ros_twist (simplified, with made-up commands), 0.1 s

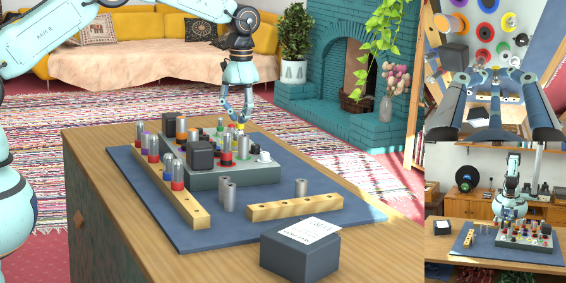R 630 -17 187, 0 -1 -100, 90 -43 0, 14, tips 0 -13 146, 13 8 145, -15 9 146. Base. Camera -72 -1504 646, 37 88 -31, 92 -38 1

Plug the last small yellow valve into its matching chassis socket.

twist: {linear: {x: 0.054, y: 0.231, z: 0.017}, angular: {x: 0.00, y: 0.00, z: 0.00}}
gripper: {position: 0.000}
thumb: {thumb_x: 0.000, thumb_y: 0.000, thumb_z: 0.000}
index: {index_x: 0.000, index_y: 0.000, index_z: 0.000}
middle: {middle_x: 0.000, middle_y: 0.000, middle_z: 0.000}
cmd_vel: {linear: {x: 0.000, y: 0.000}, angular: {z: 0.00}}
